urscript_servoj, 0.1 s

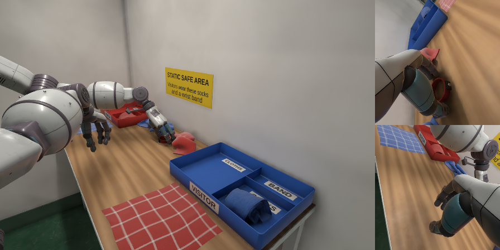R joints 41 46 -60 121 40 -60 20, 512 -54 101, 0 1 -100, 70 71 1, 42, tips 21 26 153, 30 89 155, 6 89 155. L joints 54 10 -42 52 66 -55 -76, 849 0 22, 34 1 -94, -11 99 -3, 82, tips 21 -7 153, 30 -109 155, 6 -109 154. Torso joints 569. Base. Camera 382 -884 477, 54 76 -36, 82 -57 1
servoj([0.7193, 0.7988, -1.0450, 2.1113, 0.7048, -1.0557, 0.3535]) # right
rq_move(164) # right
set_thumb([0.021, 0.026, 0.153]) # right
set_index([0.030, 0.089, 0.155]) # right
set_middle([0.006, 0.089, 0.155]) # right
servoj([0.9473, 0.1832, -0.7348, 0.9045, 1.1480, -0.9567, -1.3284]) # left
rq_move(80) # left
set_thumb([0.021, -0.007, 0.153]) # left
set_index([0.030, -0.109, 0.155]) # left
set_middle([0.006, -0.109, 0.154]) # left
set_torso([0.569])
set_base([0.000, 0.000, 0.0000])

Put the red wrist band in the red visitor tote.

set_index([0.030, 0.090, 0.155]) # right
set_middle([0.006, 0.089, 0.154]) # right
servoj([0.9475, 0.1829, -0.7343, 0.9022, 1.1489, -0.9561, -1.3306]) # left
rq_move(83) # left
set_thumb([0.021, -0.009, 0.153]) # left
set_index([0.030, -0.108, 0.155]) # left
set_middle([0.006, -0.108, 0.154]) # left
set_base([0.000, 0.000, 0.0001])
